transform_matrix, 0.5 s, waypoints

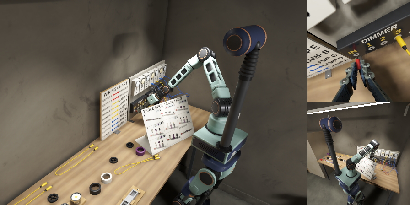R 635 34 109, 57 32 -76, 19 -95 -26, 11. Base. Camera -420 1192 1036, 55 -68 -48, -74 -67 10
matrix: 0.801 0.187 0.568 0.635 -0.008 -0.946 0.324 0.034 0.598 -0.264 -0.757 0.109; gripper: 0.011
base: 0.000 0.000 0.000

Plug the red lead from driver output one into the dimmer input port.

matrix: 0.802 0.187 0.567 0.639 -0.008 -0.946 0.323 0.034 0.597 -0.263 -0.757 0.108; gripper: 0.000
